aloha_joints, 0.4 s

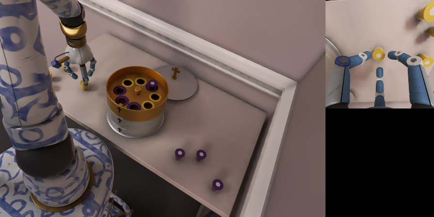R joints -50 18 -17 119 7 44 -27, 376 222 62, 0 0 -100, 56 83 0, 43, tips 0 -30 147, 25 15 147, -25 15 147. Torso joints 449. Base. Camera -44 -277 664, 60 23 -77, 51 -85 14
[-0.875, 0.312, -0.297, 2.070, 0.122, 0.775, -0.475, 0.30, 0.000, -0.030, 0.147, 0.025, 0.015, 0.147, -0.025, 0.015, 0.147, 0.449, 0.000, 0.000, 0.000]

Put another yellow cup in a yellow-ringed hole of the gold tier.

[-0.868, 0.319, -0.293, 2.079, 0.132, 0.755, -0.482, 0.30, 0.000, -0.030, 0.147, 0.026, 0.015, 0.147, -0.026, 0.015, 0.147, 0.449, 0.000, 0.000, 0.000]
